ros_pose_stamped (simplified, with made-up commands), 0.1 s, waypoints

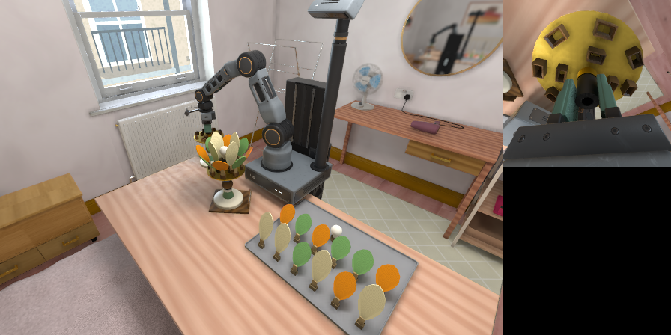R 160 -420 1018, 1 0 -100, -55 -84 -1, 28. Base. Camera 859 657 1573, -58 -61 -54, -72 70 -1
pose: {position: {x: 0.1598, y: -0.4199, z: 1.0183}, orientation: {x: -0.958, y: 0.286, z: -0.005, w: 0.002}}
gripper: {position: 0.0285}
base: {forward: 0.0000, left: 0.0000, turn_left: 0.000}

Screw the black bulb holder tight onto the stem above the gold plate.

pose: {position: {x: 0.1590, y: -0.4173, z: 1.0191}, orientation: {x: -0.737, y: 0.676, z: -0.001, w: 0.000}}
gripper: {position: 0.0000}
base: {forward: -0.0001, left: 0.0000, turn_left: -0.001}
